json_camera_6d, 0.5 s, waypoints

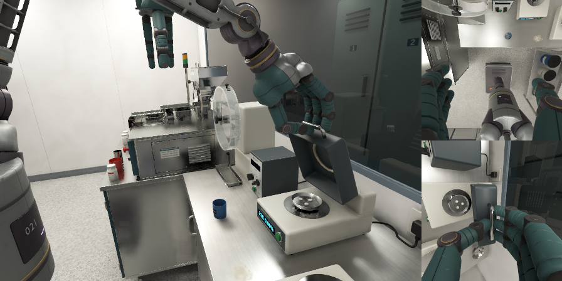R 293 -45 693, 65 65 39, 71 -70 0, 0, tips 0 -15 229, 37 14 234, 0 13 234, -37 13 234. L -168 -277 822, 6 95 30, 23 28 -93, 202, tips 0 120 232, 37 -117 234, 0 -117 234, -37 -117 234. Camera 543, -6 -95 -30
{"right": {"position": [0.293, -0.045, 0.693], "rotation": [-0.272, -0.278, 0.921, 0.710, -0.704, -0.003], "gripper": 0.000, "thumb": [0.000, -0.015, 0.229], "index": [0.037, 0.014, 0.234], "middle": [0.000, 0.013, 0.234], "ring": [-0.037, 0.013, 0.234]}, "left": {"position": [-0.168, -0.277, 0.822], "rotation": [0.972, -0.122, 0.203, 0.230, 0.282, -0.931], "gripper": 0.202, "thumb": [0.000, 0.120, 0.232], "index": [0.037, -0.117, 0.234], "middle": [0.000, -0.117, 0.234], "ring": [-0.037, -0.117, 0.234]}}

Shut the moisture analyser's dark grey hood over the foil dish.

{"right": {"position": [0.215, 0.033, 0.696], "rotation": [-0.271, -0.275, 0.922, 0.652, -0.758, -0.035], "gripper": 0.000, "thumb": [0.000, 0.005, 0.219], "index": [0.037, 0.001, 0.229], "middle": [0.000, 0.001, 0.229], "ring": [-0.037, 0.000, 0.229]}, "left": {"position": [-0.168, -0.277, 0.822], "rotation": [0.971, -0.126, 0.202, 0.230, 0.283, -0.931], "gripper": 0.202, "thumb": [0.000, 0.120, 0.232], "index": [0.037, -0.117, 0.234], "middle": [0.000, -0.117, 0.234], "ring": [-0.037, -0.117, 0.234]}}
